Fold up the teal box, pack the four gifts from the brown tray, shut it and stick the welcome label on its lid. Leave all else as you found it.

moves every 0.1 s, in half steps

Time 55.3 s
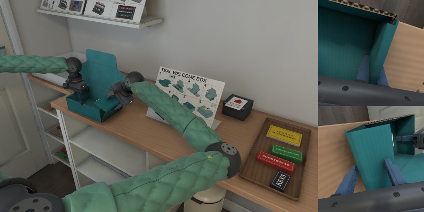C530 R440647505442573535438432538058e549631389 L391664535499600501414499552009e272593493

R474486512488500478500
R484488506486500472500
R490500502481500468500
R494510500481500468500
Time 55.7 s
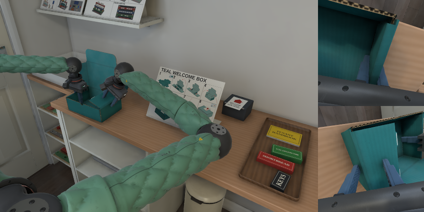C530 R436646507456585527427448545050e543619399 L391664535499600501414499552009e272593493

R498522500479500466500
R500530498479500464495
R504534496479500462500
R508536494479500462500
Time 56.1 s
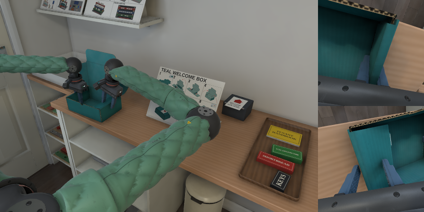C530 R436651508478597513418474550045e534609409 L391664535499600501414499552009e272593493

R510538492479500464500
R510536492479500464500
R512530492479500462500
R510522492479500466481
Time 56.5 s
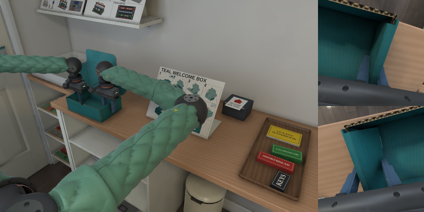C530 R438659507503600498415503552045e525602417 L391664535499600501414499552009e272593493

R510512492488500478500
R512508490496500492490
R514508490498500496490
R514508490498500496490
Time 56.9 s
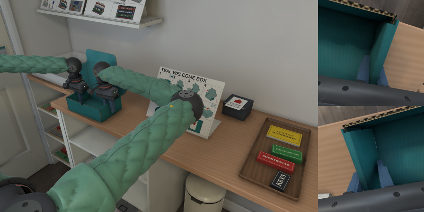C530 R439659506508600495415510552027e523601418 L391664535499600501414499552009e273593494

R510510494498500500490
R508510494502500504490
R506510496504500506490
R504512496504500508490e510518494
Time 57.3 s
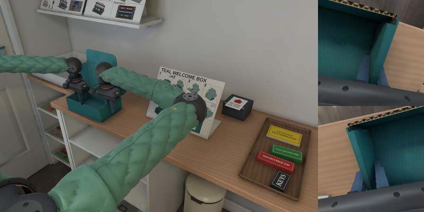C530 R440660505503600498415504552016e526603416 L391664535500600501414499552009e272593493

R502522498502500506492e502522500
R502534498500500502494e498522502
R498544498500500500495
R498544498500500500495
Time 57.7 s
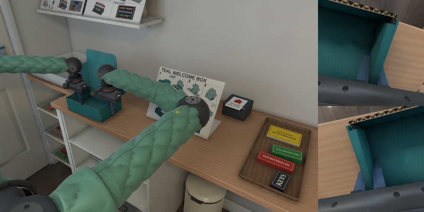C530 R440662505500600500414500552009e528604415 L391664535499600501414499552009e272594493

R500544498500500500495
R500534498500502502500
R500518498
R500510498
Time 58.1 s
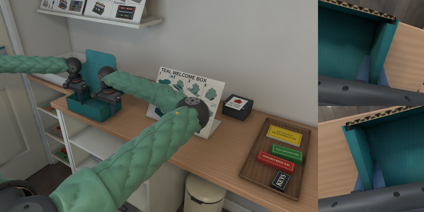C530 R440664505500600500415500552009e527605415 L391664535499600501414499552009e273594493

R498508498
hold
hold
L500500498500500502526
L500492498
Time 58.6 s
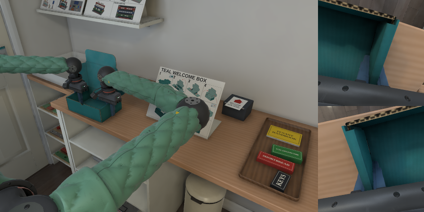C530 R440664505500600500415500552009e527605415 L391664535499600501414499552009e272594493

L500476498
L500458498
L500434498
L500416498e508474500
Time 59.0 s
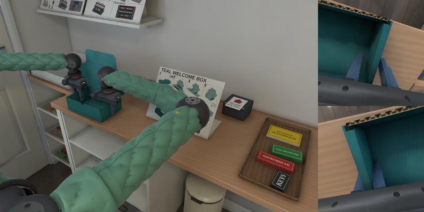C530 R440664506500600500415500552009e528605415 L390657535499600501414499552035e272592493

L502406496e510470500
L498408500502504498500e502474496
L482430518506524482500e470500482
L461456539507548466477e435528467
